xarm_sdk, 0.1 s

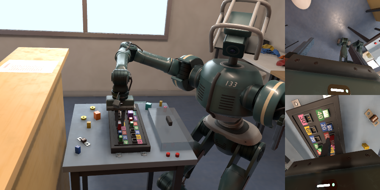R 470 -218 77, 0 0 -100, 84 -54 -1, 13. L 392 408 261, 0 0 -100, 0 -100 0, 110. Base. Camera 1020 497 620, -62 -66 -41, -75 66 6
right.set_servo_cartesian([469.9, -218.0, 77.1, -179.7, -0.1, 57.3])
right.set_gripper_position(98)
left.set_servo_cartesian([391.6, 407.8, 261.4, -180.0, 0.0, 0.0])
left.set_gripper_position(850)
base.move(0.0, 0.0, 0.0)

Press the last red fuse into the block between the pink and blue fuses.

right.set_servo_cartesian([469.9, -218.0, 74.1, -179.7, -0.1, 57.4])
right.set_gripper_position(0)
